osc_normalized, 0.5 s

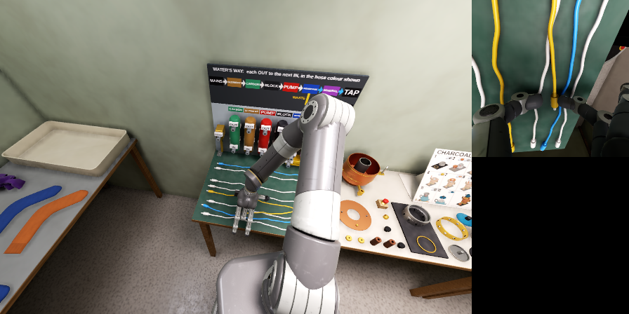R 458 50 792, -6 20 -98, -96 24 11, 24, tips 0 -25 158, 30 124 157, 0 22 160, -30 125 157. Base. Head -8 48. Camera 18 145 1711, 66 -9 -74, -14 -99 0

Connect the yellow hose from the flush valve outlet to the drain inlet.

[-0.011, 0.002, -0.075, 0.000, 0.000, 0.000, 0.68, 0.000, -0.002, 0.007, 0.000, 0.000, 0.000, 0.000, 0.000, 0.000, 0.000, 0.000, 0.000, 0.000, 0.000, 0.000, 0.000, 0.000]
